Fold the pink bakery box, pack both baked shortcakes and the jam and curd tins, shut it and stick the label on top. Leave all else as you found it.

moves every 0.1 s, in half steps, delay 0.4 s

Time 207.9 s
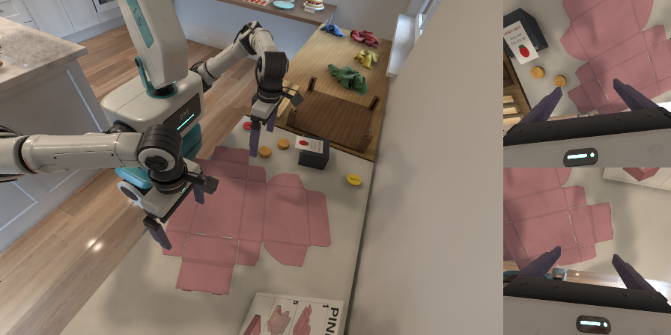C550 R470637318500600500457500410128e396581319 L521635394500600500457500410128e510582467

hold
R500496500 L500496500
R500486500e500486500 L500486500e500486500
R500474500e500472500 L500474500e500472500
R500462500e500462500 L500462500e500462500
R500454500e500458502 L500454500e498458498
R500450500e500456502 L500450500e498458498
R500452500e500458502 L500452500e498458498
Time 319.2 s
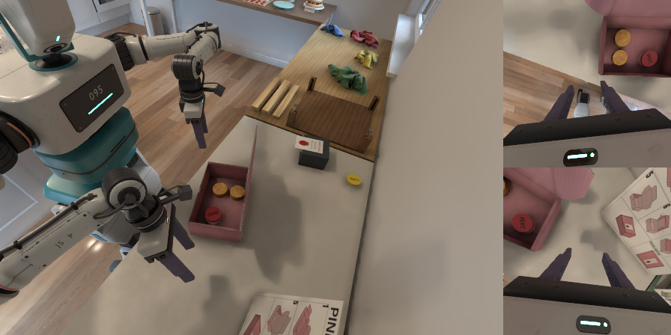C550 R476649298534593483518476405076e396602262 L470646410510599502508502400066e465590486

L502492632502484496500
L504478630501484494500
L507464626501484494500
L511450620502486496500
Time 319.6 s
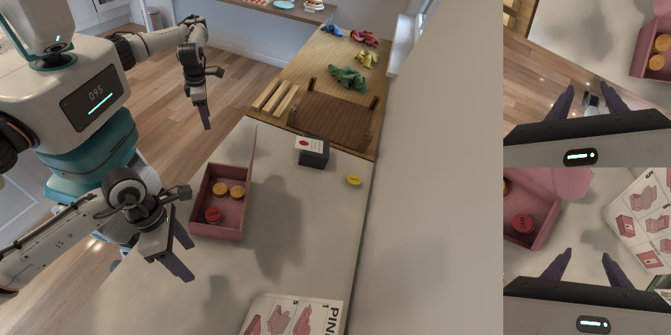C550 R476649298534593483518476405076e396602262 L470649439514599504519501402066e444593512

L516436615502486496500
L514444585502488496500
L506472540
L503494510
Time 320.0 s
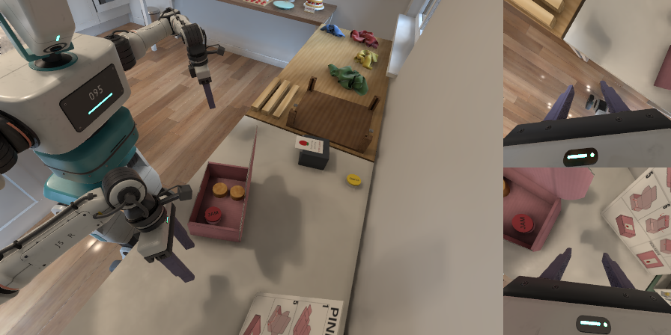C550 R476649298534593483518476405076e396602262 L471643467517598506531500405066e418595526

hold
hold
hold
B501500499
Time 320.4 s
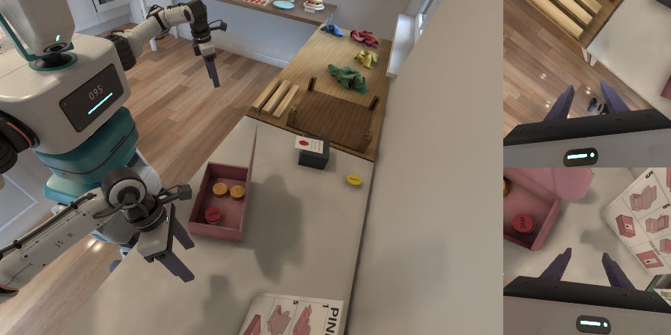C550 R476649298534593483518476405076e396602262 L473634482519598507537499407066e411595528

B508500492
B521500480
L504502498 B536499467
R504504496 L508502495 B547498455
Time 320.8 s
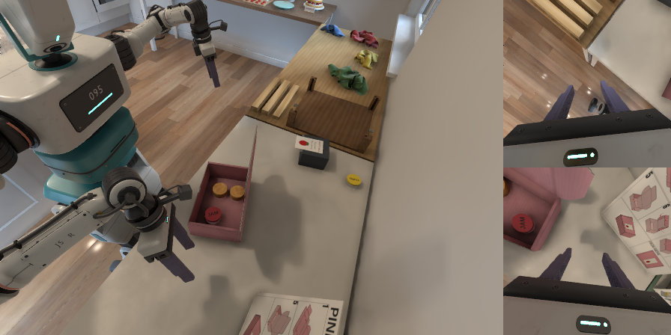C550 R476649298534593483518476405076e396602262 L473634482519598507537500407066e412595527

B555497448
B558497445
B556497447
B550498452
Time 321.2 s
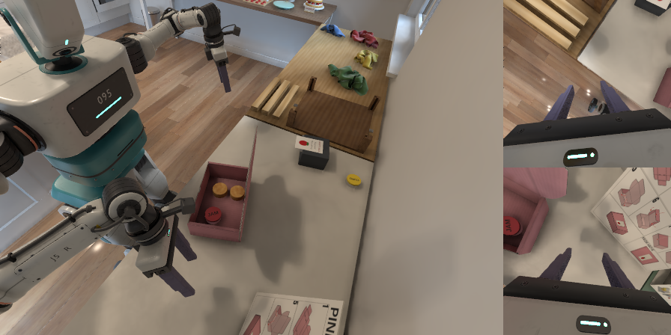C550 R479649287532592480511475404076e397602259 L489634471520598506530500405066e427595523

B540499462
B527499474
B512499488
R498498504 L494498505
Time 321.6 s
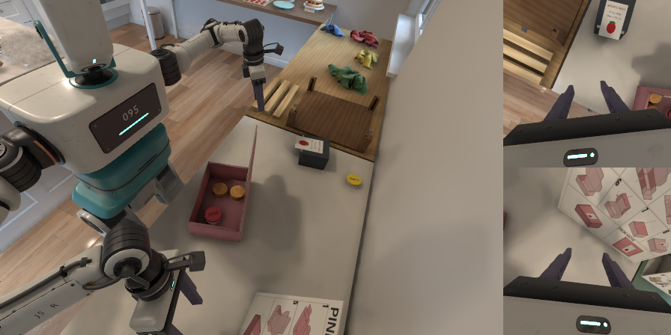C550 R483649260528593475493476403076e397602246 L527634439520598503512500401066e480595499

hold
hold
hold
hold
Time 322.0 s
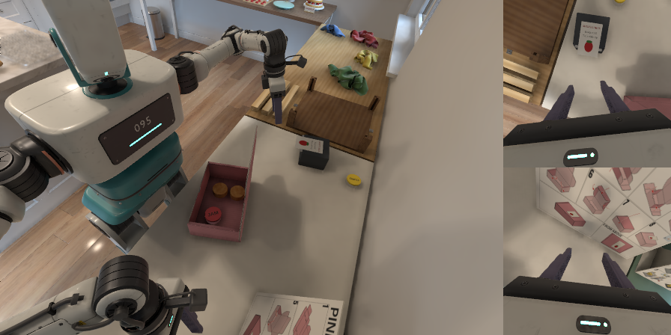C550 R484649253527593474489476404076e397602243 L536634429520598502507500400066e492595491

L500500500
hold
hold
L549518486500504496500
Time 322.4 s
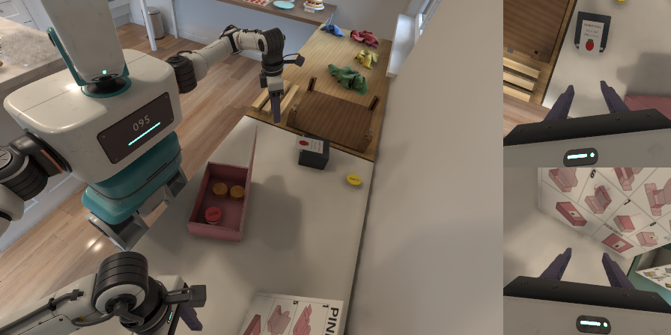C550 R483649254527593474489476404076e397602243 L535634430520598502507500400066e491595492

L598534469499508494500
L614542455499510494500
L612542446499510492500
L607542442499510490500
L605544438497510488500
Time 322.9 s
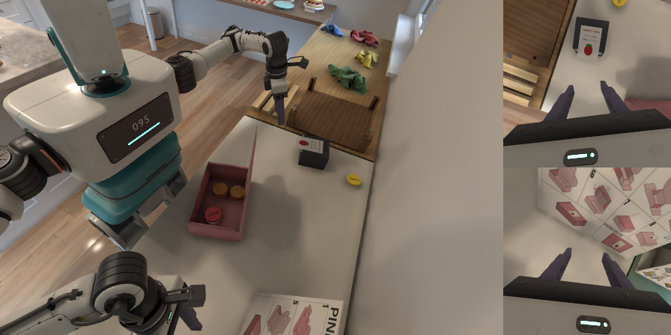C550 R483649254527593473489476404076e397602243 L546638427522597501505500400066e496595489

L607542438497510488500e555506441
L607540438499510490500e556506433
L609538440499510490500e552510427
L611536442499510488500e547516423
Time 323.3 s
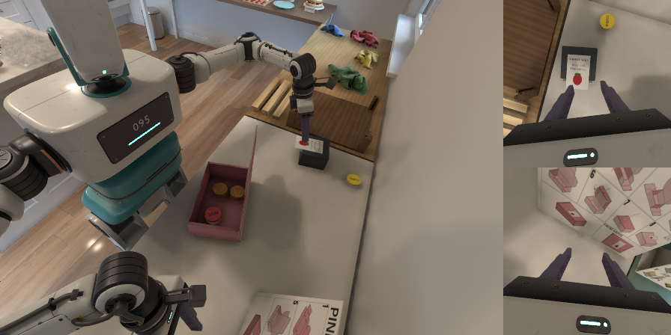C550 R484649253527593473489476404076e397602243 L569647415527596498497499400066e510596477

L614534446499510488500e543514418
L614530448499510490500e540512408
L606522452499508490500e534508407
L599518457501508490500
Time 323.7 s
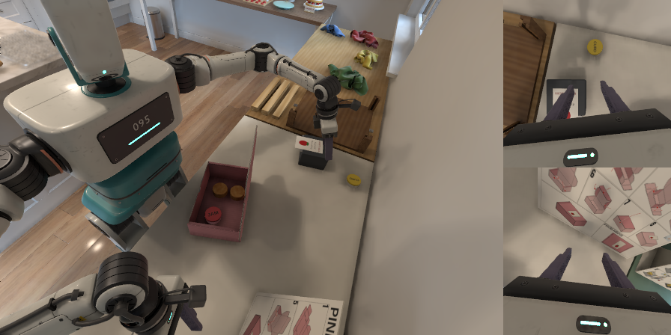C550 R484649253527593473489476404076e397602243 L590655403532595496491499400066e519598466

L576510469499506490500
L537502485
L510498497
hold
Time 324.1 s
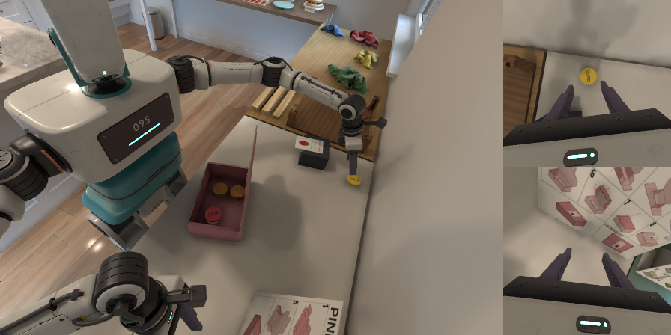C550 R484649253527593473489476404076e397602243 L616662392538592493483500401066e529601440

hold
L500530504500500500510
L501556506
L500564504
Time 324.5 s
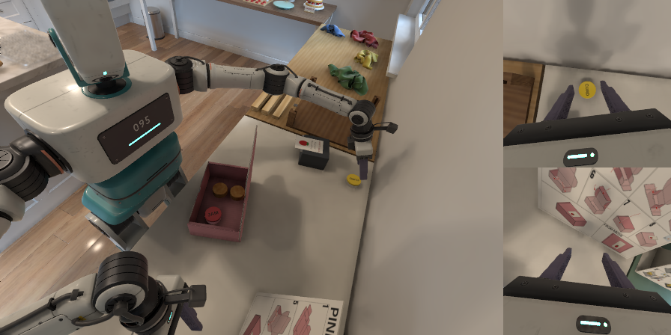C550 R484649253527593473489476404076e397602243 L620662390540591492482500402066e530601435

L500554500
L500540500
L502528500
L500522500
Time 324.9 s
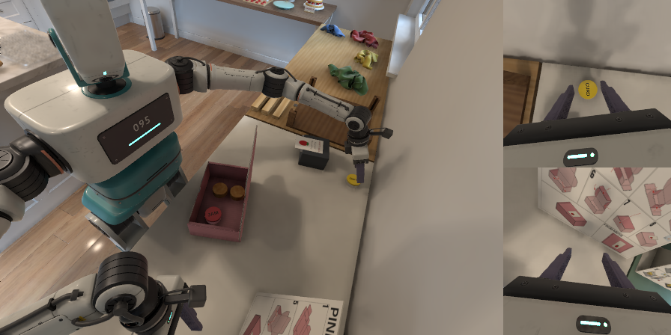C550 R484649254527593474489476404076e397602243 L620672391540591492482500402066e529605435

L500518500
L500510500
hold
hold
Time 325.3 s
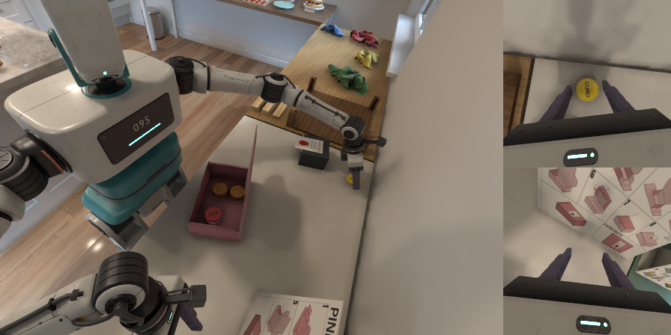C550 R484649253527593474489476404076e397602243 L621678391540591492482500402076e529608434

L500500500502500500475
hold
L500500500500500500500
hold
hold
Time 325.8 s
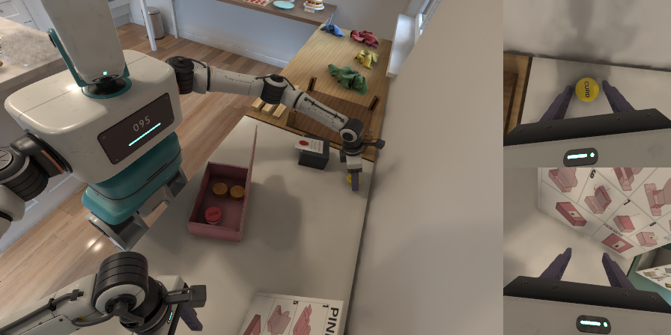C550 R484649253527593474489476404076e397602243 L621680391540591492482500402076e529609434

hold
hold
hold
hold
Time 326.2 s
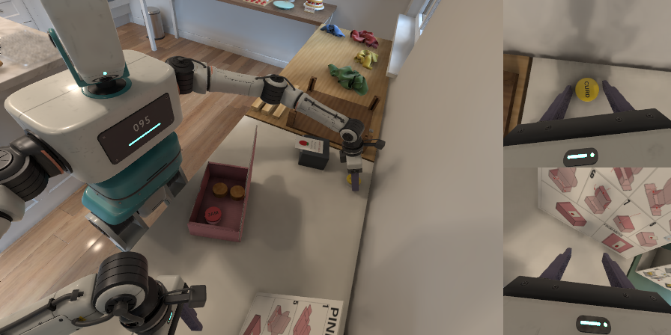C550 R484649253527593474489476404076e397602243 L621680391540591493482500402076e529609434

hold
L500496500
L500472500
L500442500
L500416498e501460510
L494404503e501452516
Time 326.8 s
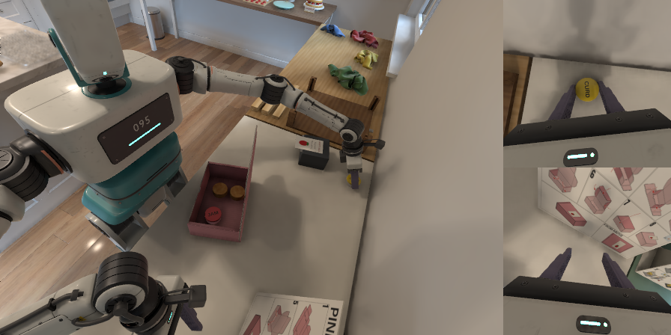C550 R484649253527593474489476404076e397602243 L620680391540591493482500402055e529609434

L463416517500496500500
L431438534500492500500
L410446548500490502500
L396450554500490502500
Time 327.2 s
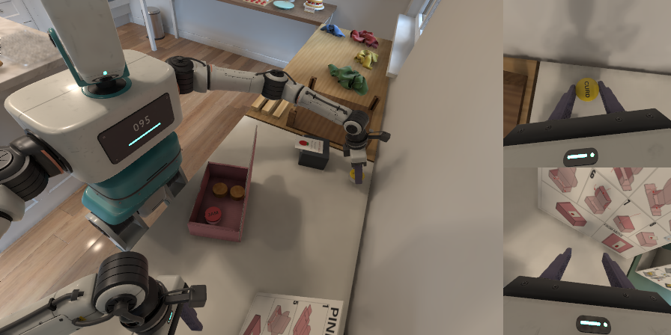C550 R484649253527593474489476404076e397602243 L620666391540591493482500402055e530602436

L391454556500490502500
L389458560500490502500
L391460564498488502500
L392462566500488504500
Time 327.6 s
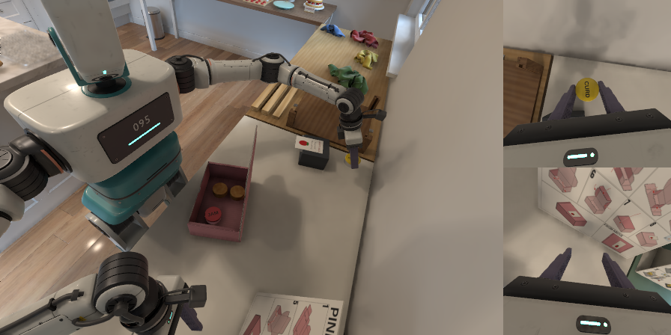C550 R484649254527593474489476404076e397602243 L605652399541591495488500401055e523598458

L392464568500488504500
L392468570500488502500
L390472570500488502500
L387476564500488502500
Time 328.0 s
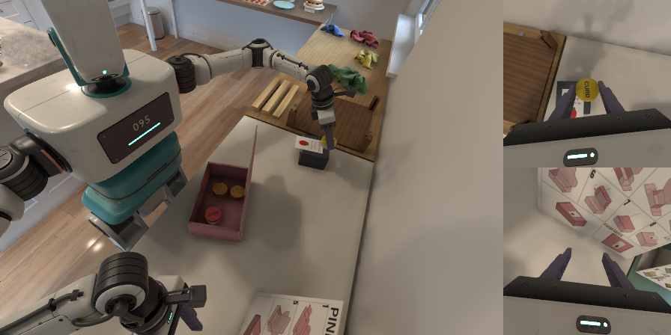C550 R484649253527593474489476404076e397602243 L581643412542591498496500400055e510596476

L416484544500492502500
L462494520
hold
hold
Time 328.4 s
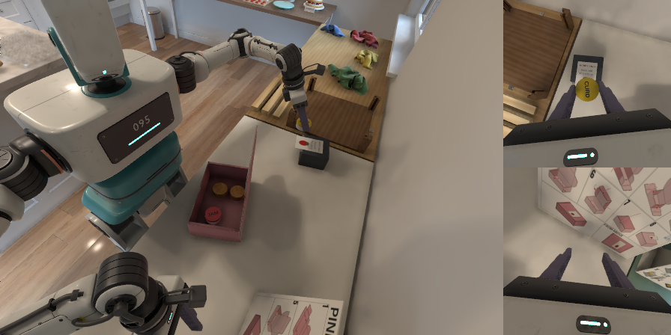C550 R484649253527593474489476404076e397602243 L557636427542591502505500400055e493595491

hold
B495500505
B485500516
B471499531
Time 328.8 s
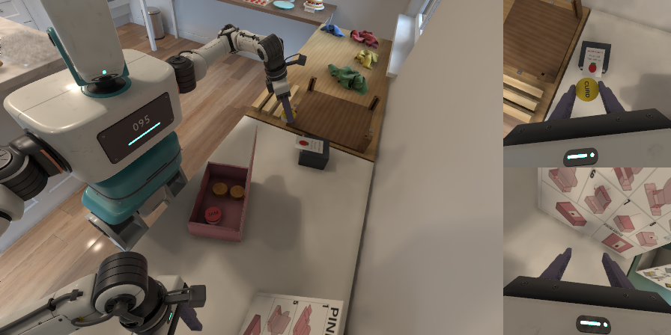C550 R484649253527593474489476404076e397602243 L549635431541591503507500400055e489595493

R498496504 L495498507 B458498545
B448497556
R498498502 B442497562
L498498500 B440497564
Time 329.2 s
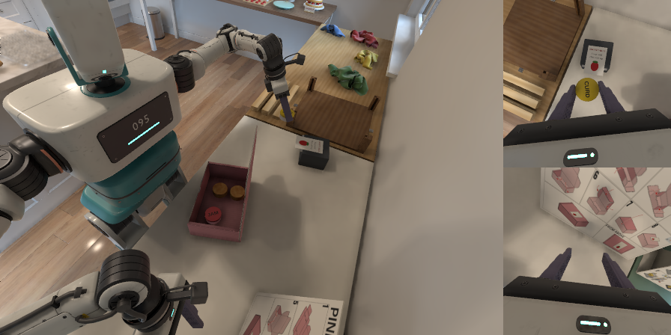C550 R484649256527593474491476403076e398602244 L546635434540591504509501400055e485595496

R500500500 B443497561
B450497555
B460498544
L504500498 B473499530
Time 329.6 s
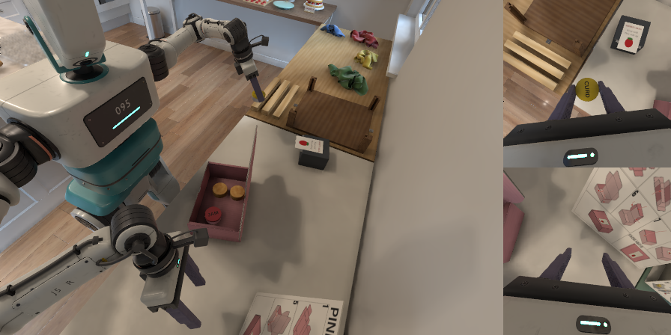C550 R483649283532593480509476403076e401602256 L511635470539591511527500404055e432595520

R502502498 B487500515
R502502496 L506502495
L506502495
R500502500
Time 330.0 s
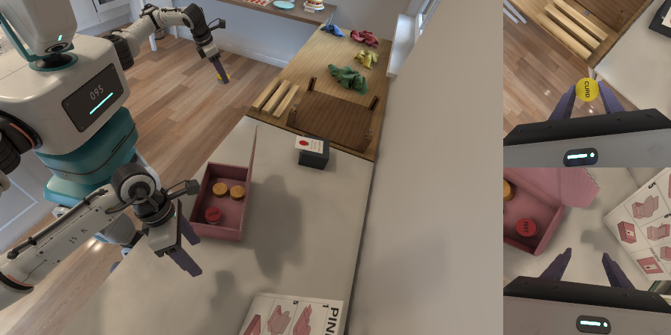C550 R478649304535593484523475406076e402602264 L476634493538591517542499409055e396595530

hold
hold
hold
R491500469500508500500 L511514449500506500500
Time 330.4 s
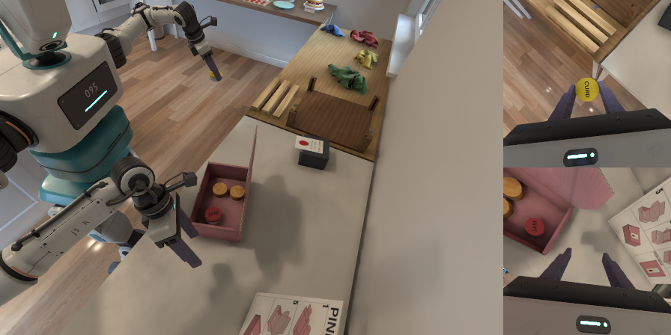C550 R478649306535593485525476406076e402602265 L474635494537591518543500410055e395595530

R483500443500516500500 L525526397500512500500
R486500455 L531526375502516500500
L529518375500516500500
R500500500 L527512377498516500500
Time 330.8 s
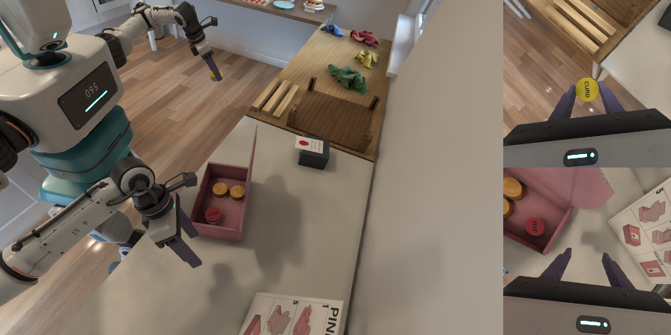C550 R478649305535593485524476406076e400602264 L474635494537591517543500410055e399595530

Re500500500 L529506375498516500500e613500436
L527502373498516500500e608496424
Re500502500 L525500373500516500500e599496415
L523500373500516498500e588500410
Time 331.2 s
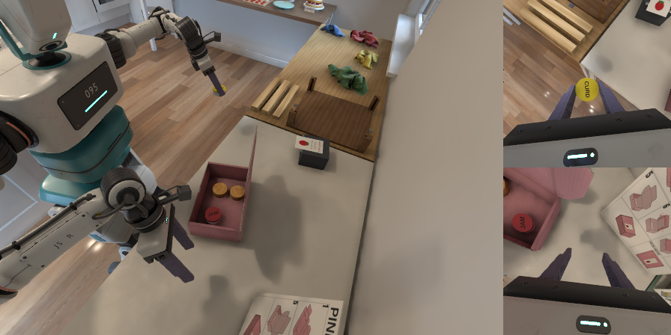C550 R475649298534593483518476405076e396602262 L480640470538591515534501406055e418596524

L521500374498516498500e576496403
L517500372498516500500e565492400
L517502372498516500500e553478401
L515504372498516498500e543476398
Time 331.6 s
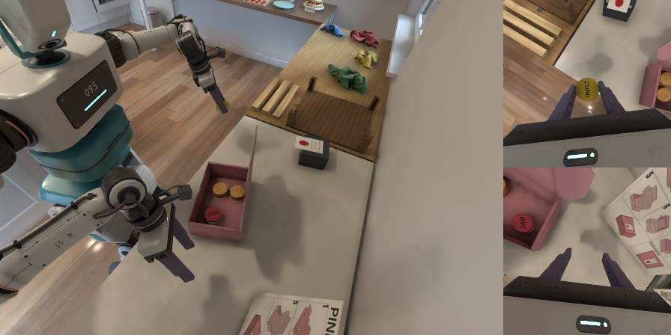C550 R475649298534593483518476405076e396602262 L487641439539591509521501402055e448595502

L513506372498516498500e535488396
L513510372498516498500e527496395
L513514374498516500500
L513518374498516500500
